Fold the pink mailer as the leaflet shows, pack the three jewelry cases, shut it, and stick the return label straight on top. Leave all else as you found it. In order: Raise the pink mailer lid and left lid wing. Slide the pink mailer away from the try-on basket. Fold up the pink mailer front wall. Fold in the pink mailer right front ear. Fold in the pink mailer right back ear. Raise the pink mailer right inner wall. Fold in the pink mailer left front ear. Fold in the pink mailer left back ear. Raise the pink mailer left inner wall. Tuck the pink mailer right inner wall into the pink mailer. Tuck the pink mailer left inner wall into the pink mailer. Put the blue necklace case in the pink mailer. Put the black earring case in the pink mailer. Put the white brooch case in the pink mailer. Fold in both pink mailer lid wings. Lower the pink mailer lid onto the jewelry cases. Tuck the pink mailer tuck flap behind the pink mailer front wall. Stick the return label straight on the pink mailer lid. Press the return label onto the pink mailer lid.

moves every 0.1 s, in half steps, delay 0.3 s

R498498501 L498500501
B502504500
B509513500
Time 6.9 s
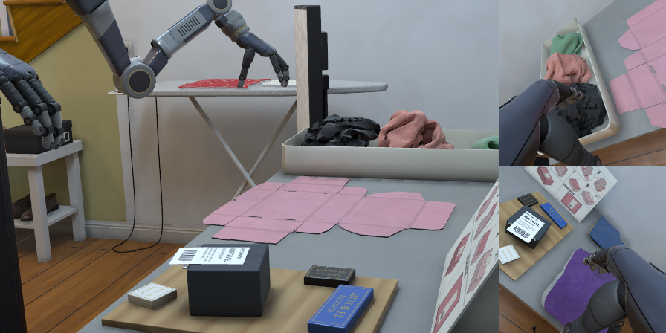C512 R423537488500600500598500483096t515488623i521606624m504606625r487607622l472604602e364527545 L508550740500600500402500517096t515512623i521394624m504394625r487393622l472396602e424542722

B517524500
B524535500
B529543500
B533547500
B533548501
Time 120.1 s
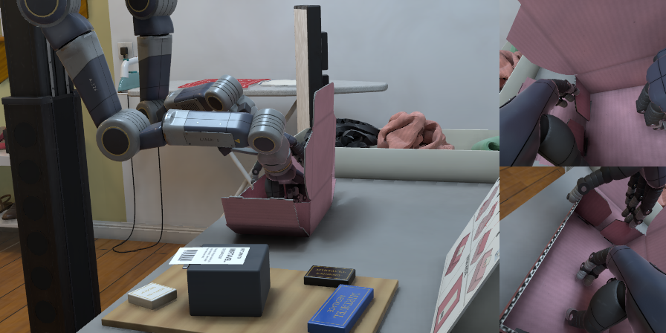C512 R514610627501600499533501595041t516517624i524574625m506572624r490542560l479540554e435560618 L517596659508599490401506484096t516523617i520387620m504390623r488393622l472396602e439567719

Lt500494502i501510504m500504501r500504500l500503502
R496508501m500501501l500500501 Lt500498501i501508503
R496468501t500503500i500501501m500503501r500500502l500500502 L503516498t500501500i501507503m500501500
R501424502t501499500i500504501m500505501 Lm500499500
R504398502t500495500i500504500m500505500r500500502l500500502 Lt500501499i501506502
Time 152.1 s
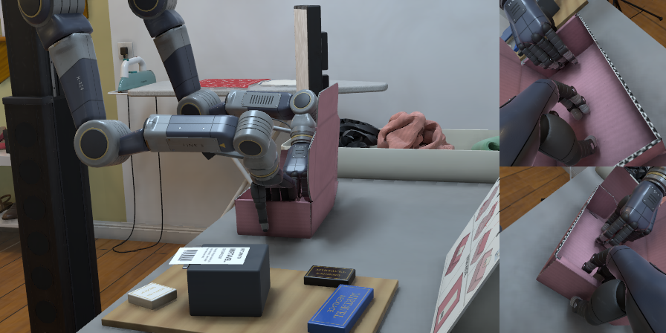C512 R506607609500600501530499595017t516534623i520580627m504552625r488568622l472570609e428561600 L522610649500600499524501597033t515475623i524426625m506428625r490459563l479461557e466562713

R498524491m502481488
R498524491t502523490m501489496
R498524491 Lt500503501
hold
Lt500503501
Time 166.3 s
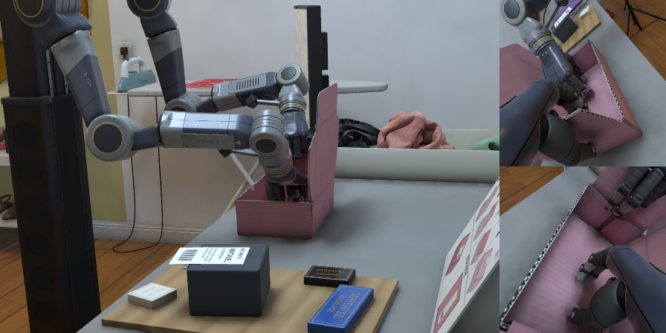C512 R514610623501600500533500594035t515522624i523571625m506572625r490541562l478539557e434559603 L519593662506599486520513597029t515482624i524437625m506437625r491458565l479459550e458565718

Rt501502500 L503556510486500524500i500505500m500505500r500502501
Rt501503500 L502556506487498523500i500506500m500506500
Rt501504500i500500501m500499500r500500499l501500499 L500554500492498522500i500506500m500505500
Rr500501498 L499548496498498520500t501488499i499503498m500502498l499502505
Rl500501499 L499544496t501477496i498506496m499505496r500503501l500503501
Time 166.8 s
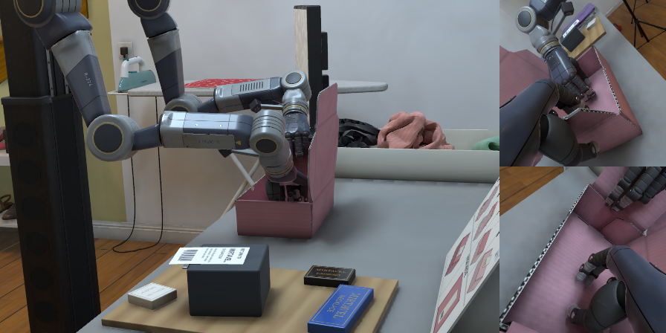C512 R514610624501600500533500594035t515521624i523571625m506572625r490541563l478539557e434559603 L520594665502596471522527594023t515484624i524446626m506446626r491457564l478458554e457565718

Rt500504500i500501500 Lt502469492i497510494m499509493r500501499l501502500
Rt500503500m500501500 L502540499503492513500t502473492m499509495r500501499l501501499
Rt500501500i500501500r500499501l500500501 Lt502482494r500500499l501502499
R498522501 Lm500505497r499501499l501502499
Ri500501500r500499502l501499502 Lr499501499
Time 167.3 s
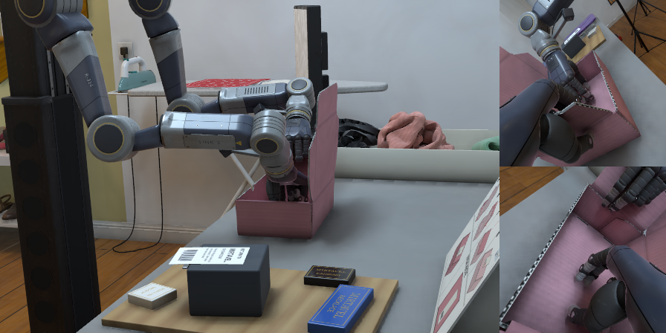C512 R514610623501600500533500594034t515522624i524571625m506571625r490541561l478540556e434559603 L520595664498595469524531592000t515468622i523452623m506453621r490455561l477456554e458565718

Ll501502500
Rt500503500i500501500
Rt501504500i500500501m500499500r500501499l500500499 L503530500t502487496i498505498m499504498r500501500l501501500
Rt501505500i500499500r500501498l500501498 L501516502t500496499i500501499m500501499r500501500l500501500
Rt501506500r500500497 L501502502t500501500i500499500m500499500r500500501l499500500
Rt500505500r499500497l500501498 L501492502t500502500i501498500m500497500l500501500
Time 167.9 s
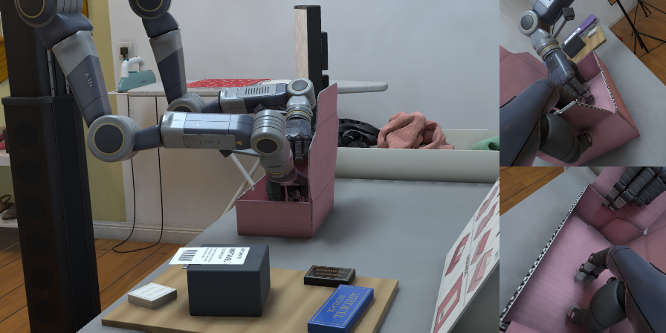C512 R514610623501600500533500594035t515521624i523571625m506572625r490540563l479539558e434559603 L520596664497595469523531592000t515467622i523452623m506453621r489453561l478456554e459565718

Rt500504500r499500499 L504478505t501501500i500497500m500496501l500501500
Rt499503500i500501500m500501500 L506454511498496504500t501500500i501494501m501494501
Rt499502500r500500501l501499501 L509436521495496504500t501510500i500486501m501480502r500503502l500501501
Ri500501501r500500502 L512436534492498503500t501517501i500481502m500475503r500502501l501503503
Rl500499502 L515446549494500502500t501518501i500482502m500480503r501504503l501504504
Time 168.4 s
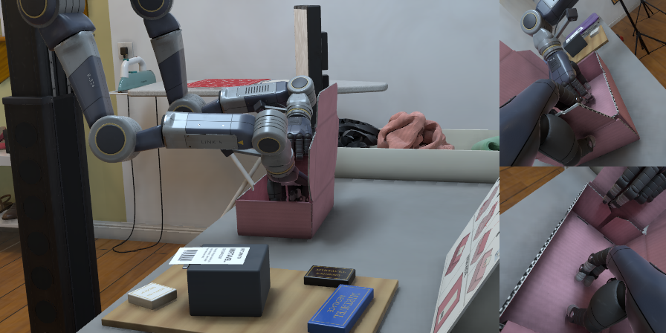C512 R515610623500600499533501594034t516521624i524570624m506571624r490541560l478541555e434559603 L520592665495595470519531593011t514475623i523448623m506450622r489453561l477456554e459565719

Rt499503500l500500501 L515462562494500502500t501513500i500486501m499490501r500502501
L513476569494500502500t500502500l500501501
Rl501500499 L512484574496500501500t500496500m500498500r500501501l500501501
Rt499503500 L510490568496500501500r500501501
L506496541t500495501
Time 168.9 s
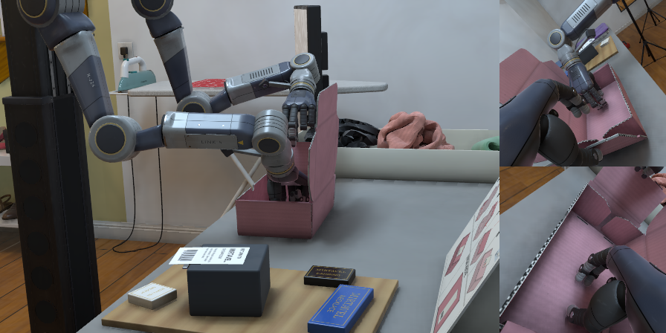C512 R515610624500600500533500594035t516521624i524570625m506572624r490541562l478540557e434559603 L523578675493593465518536592055t515494624i523426626m507424625r490458564l478460558e464563720

Rt499502500l500500501 Lt500494500r500501501l501500501
Rr500500501 Lt500494500
Ri500502500
L502502506
L514512540498500501500e511492527
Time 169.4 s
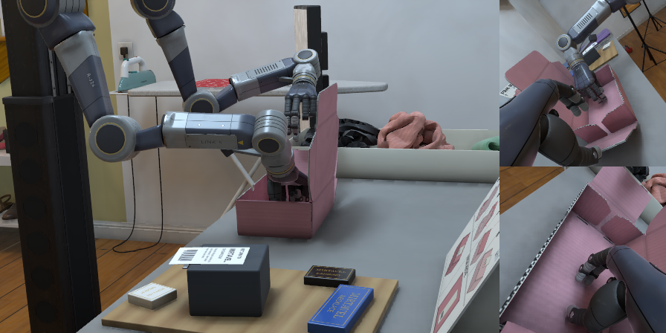C512 R515610624500600500533500594035t516521624i524570625m506572624r490541562l479540556e434559603 L525575689493592461517540590051t515488624i523422625m507422625r490459565l478461559e466562723

Rt499503500 L523524571e515486552
Rt499504500i500500501m500499500r500500499l501500499 L524538580497500500500e514482560
Rt499505500r500500498 L519552566500500500500e510484548
Rm500499500l500501498 L510570535507500499500
Rr500501498 L500578503512500499500
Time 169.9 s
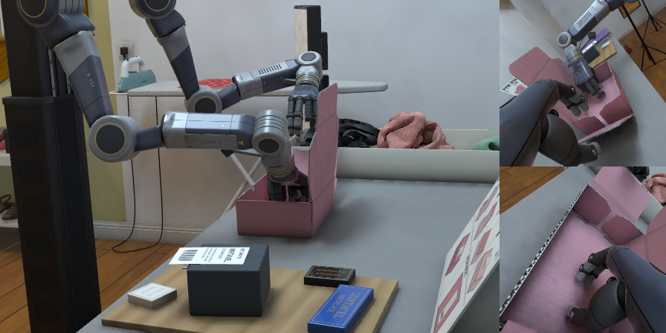C512 R515610623500600500533500594035t516521624i524570624m506572624r490541563l478540557e434559603 L528578696492592461517540590048t515485624i523422625m507422625r490459566l479461560e468561729

Rt499504500i500502500 L491552472510500497500
Rt499503500m500501500r500500501l501500500 L486516453508500497500
Rt499502500i500502500l501499501 L485494448
Rm500501501r500499502l501499502 L485484448
Ri500502501m500501501 L482480445497500500500
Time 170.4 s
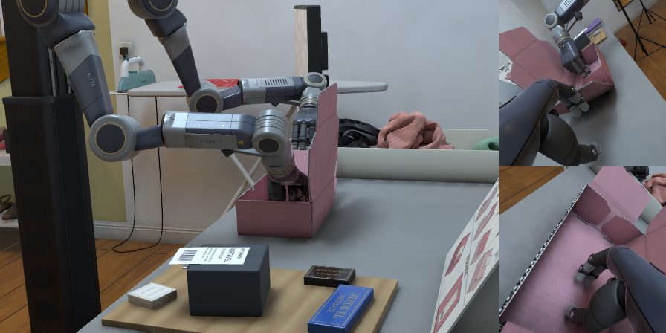C512 R515610624500600500533500594034t516521624i524570625m506571624r490541560l478541555e434559603 L530594703493593465517536592048t515485624i523422625m507422625r490459566l479461560e468560734

Rr500500501l500500501 L480480439496500501500
L479480435496500501500m499500500
L480480432496500501500
L479484435496500501500
Rt499501500r500500501l500500501 L482490438494500502500
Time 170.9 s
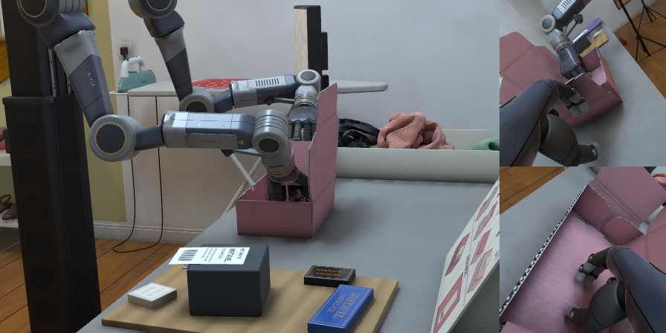C512 R515610624500600500533500594035t516521624i524570625m506571625r490541563l479540557e434559603 L525590687494593465518536592048t515485624i523422625m507422625r490459566l479461560e462563727

L482498441494500502500
L484506447496500501500m501499501
Rr500500501 L484514454494500499500
L486518463494500499500i501495500
L493514478i501494501m500499500
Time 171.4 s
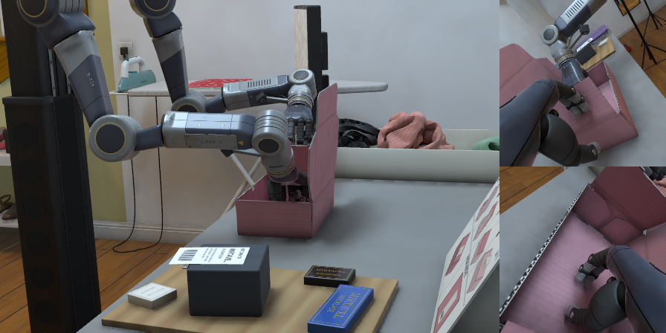C512 R515610624500600500533500594035t516520624i524570625m506571625r490541564l478540558e434559603 L520587670492592461517540590046t515484624i523425625m506422625r490459566l479461560e458564723

Rl501500501
Li501497500
hold
L500504497t500495500i500504500m500505500
L507514489504500499500
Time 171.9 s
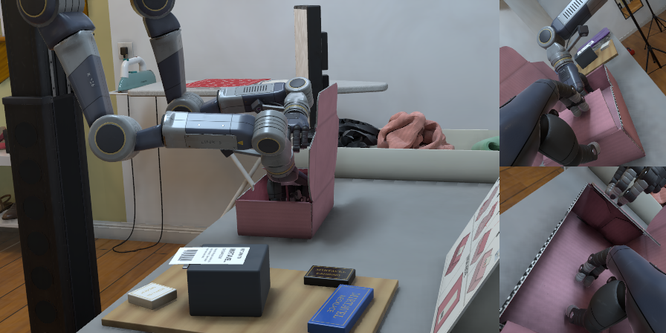C512 R515610624500600500533500594035t516520624i524570625m506571625r490541565l479539558e434559603 L518590663492591458517542589048t515484624i524422626m506422626r490459566l479461560e457565722

L512526486512500499500i499505500m500505500
L509532488518500496500t500496500i500505500m500506500
L505532493525500496500t499501500i500505500
L502526496528498493500i500505500m499506500
L500520497528498493500t500501500i500505500m499500500
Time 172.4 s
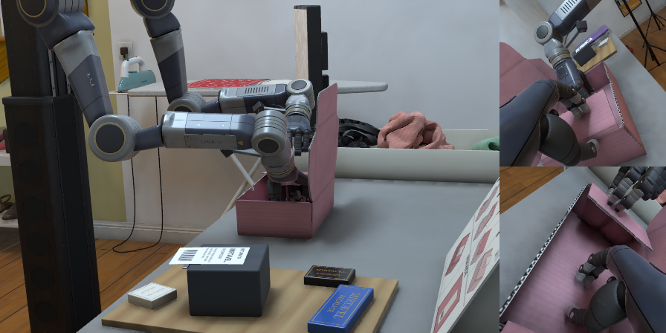C512 R515610624500600500533500594035t516520624i524570625m506571625r490541565l479539559e434559603 L519593662493593463518537591040t515481624i524426625m507426625r490459566l479461560e459564722

L500516500525500496500i500505500
L501512504518500496500i500505500
L501508507t501493499i499503499m500505499
L502506509498500501500t500492499r500500498l500500498
L503506510490500503500t500492499i500502499m500505499
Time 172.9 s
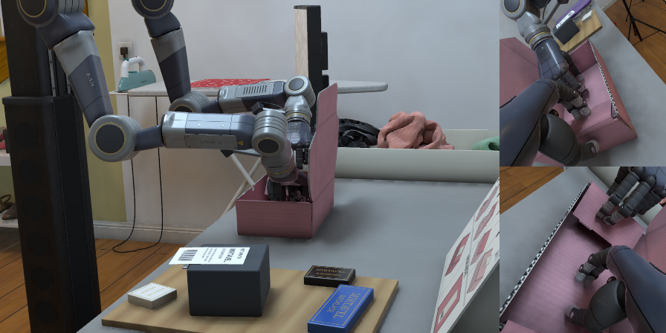C512 R515610624500600500533500594035t516521624i524570625m506571625r490541565l479539559e434559603 L519599662497599485519515597036t515482624i524433625m506428626r490459566l479461560e460564722

L503504510484500502500i500504500m500504499r500500497l500500498
L503502510482500504500t500498500i500505499m500505499
L502502509482500504500l500500499
L503502508487500503500
L502500506491500502500
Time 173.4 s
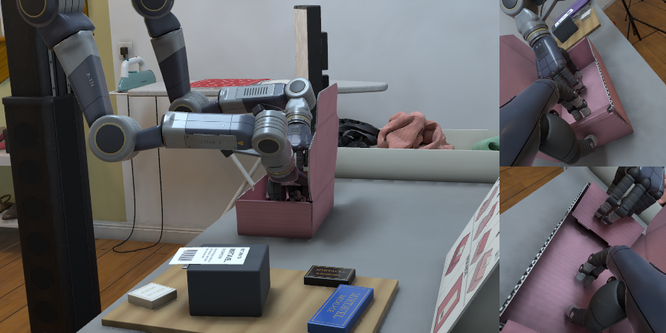C512 R515610623500600500533500594035t516521624i524570625m506571625r490541565l479539559e434559603 L520600663496598481518520596027t515474623i524433625m506431625r490459564l479461558e459564722

Lm500505498
L501500504497498500500
Lt501500500
hold
Li499505499
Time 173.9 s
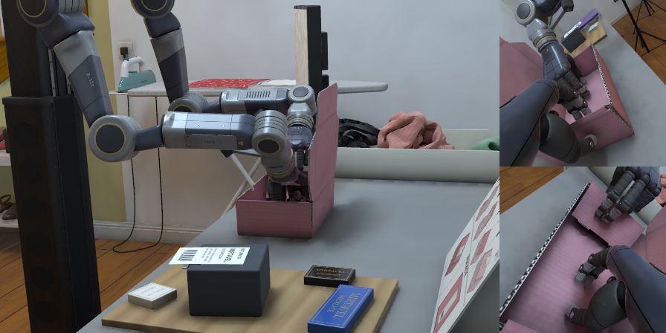C512 R515610623500600500533500594035t516521624i524570625m506571625r490541565l479539559e434559603 L520600664494595470518530594026t515474624i524433625m506431625r490459563l478461557e458564722

L502508503t500498500i499504499m500503499
L502514503
L502516503506500498500m500503499
L501514502513500497500t500496499i500506499m500505499r500500499
L500520500517500499500t500495499m500506499l501499499
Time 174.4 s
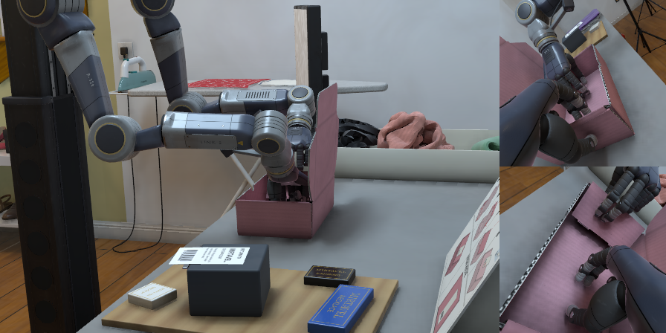C512 R515610623500600500533500594035t516521624i524570625m506571625r490541565l479539559e434559603 L520601664494595470518531594026t516474624i524434625m506432625r490459563l478461557e458565722

L500524500519500498500t500494498i499506499e508500507
L501528502520500500500t500493498i499505499m500505499
L501532502518500501500t500493498i499506499m500505499r500500501l500500499
L500534503518498501500t500492498r500500501
L500536503517498502500t500491498i499506499m499505499
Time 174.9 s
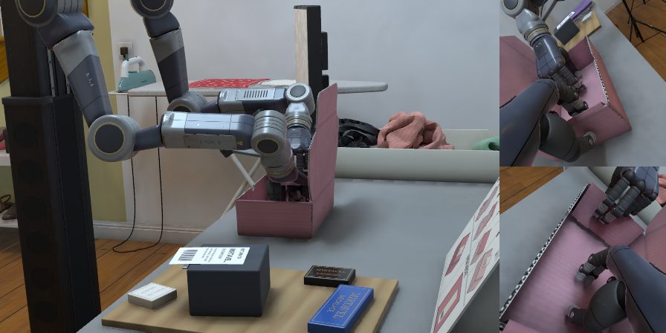C512 R514610623501600500533499594035t516521624i524570625m506571625r490541565l479539559e434559603 L520602664498598480519520596017t516469623i524438624m506437624r490459560l479460556e459564723

L500536503514500505500t500490498i499506499m499506499l501500499
L500536503512500506500t500488497i499507498r500501503
Lt501487496i499507498m500506498r500501503
Lt501485496i499507498m500506498r500501503
Lt501484495i499507498m500506498l500499499
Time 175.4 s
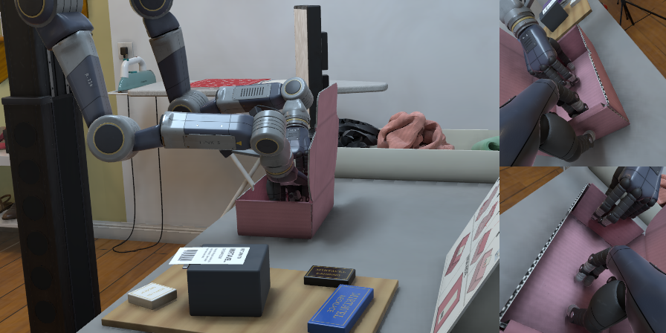C512 R514610623501600500533499594035t516521624i523570625m506572625r490541565l479539559e434559603 L520603664502600493519506598011t516468623i523442624m506440623r490457556l478460554e460564723

Lt501483494m500506498
Lt501482494i499507497m500506498r500501502
L499524506495498509500t501481493i499508497m499507497
L501512507486498511500t502480493l500500499
L500504510474498513500t502479492i499508497m499507497r500501501
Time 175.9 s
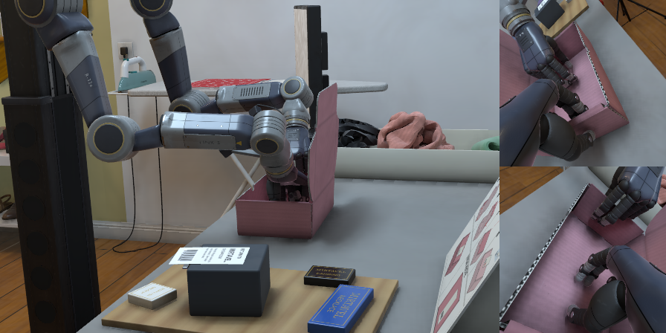C512 R514610623501600500533499594035t516521624i523570625m506572625r490541565l479539559e434559603 L520603664503600496520503598008t516467623i523445624m506443623r490457555l478459553e461564723

L501500512469498512500t502477491i498509496m500508496
L503500510470498511500t503474490i498512495m500512495r500501499l501499499
L502500509476498509500t503474490i498513495
L502508506m499512494
L500516503498498504500
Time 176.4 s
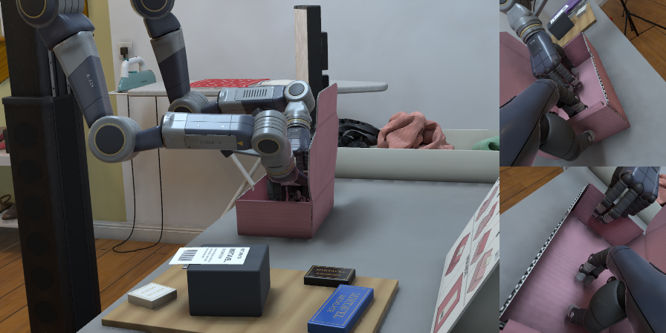C512 R515610623500600500533499594035t516521624i524570625m506572625r490541565l479539559e434559603 L520602664498598482520518596008t515467623i523445624m506443624r490456557l478459552e459565723

L500522503507498502500m498512493
L500528500514498502500
L500534500520498502500
L499538498520498502500
L499540498518498504500
